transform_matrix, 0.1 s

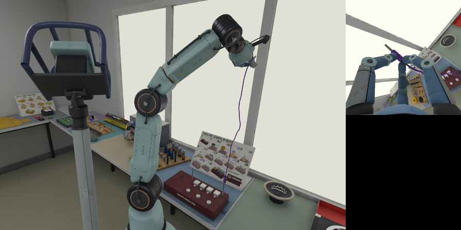R 31 -452 822, 49 -76 -42, -22 36 -91, 12, tips 0 -25 146, 9 1 144, -9 1 144. Base. Camera -678 73 857, 92 -26 -31, -26 -96 2
matrix: -0.840 -0.224 0.494 0.031 -0.542 0.360 -0.759 -0.452 -0.008 -0.906 -0.423 0.822; gripper: 0.012; thumb: 0.000 -0.025 0.146; index: 0.009 0.001 0.144; middle: -0.009 0.001 0.144
base: 0.000 0.000 0.000

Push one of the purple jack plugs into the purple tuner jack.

matrix: -0.840 -0.224 0.494 0.031 -0.542 0.360 -0.759 -0.452 -0.008 -0.906 -0.424 0.822; gripper: 0.000; index: -0.003 0.001 0.138; middle: 0.003 0.000 0.139
